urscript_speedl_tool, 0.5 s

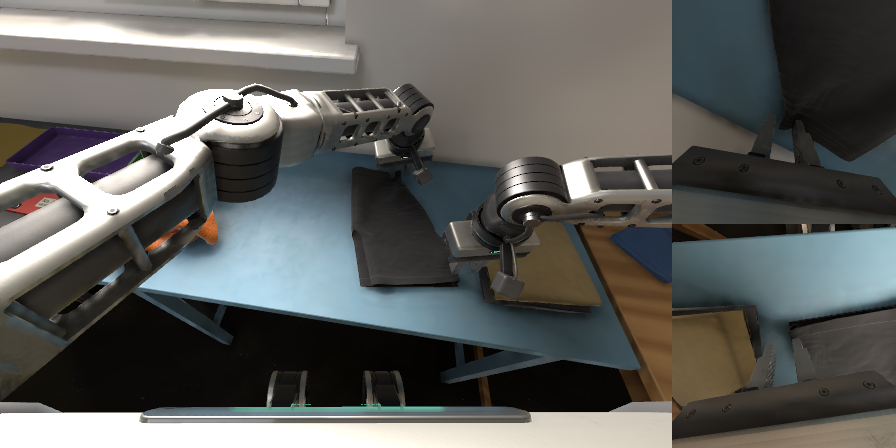R 233 421 209, 8 99 5, -100 9 -4, 24. L 150 421 455, 17 93 33, -98 19 -4, 24. Base. Head 0 54. Camera 1229, 0 81 58, 100 0 0

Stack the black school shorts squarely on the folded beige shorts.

speedl(in_tool([-0.007, -0.009, -0.059, -0.05, 0.00, 0.00]), a=5) # right
rq_move(198) # right
speedl(in_tool([-0.007, -0.013, -0.058, 0.00, -0.04, -0.01]), a=5) # left
rq_move(198) # left
set_base([0.000, 0.000, 0.000])
set_head([0.00, 0.00])
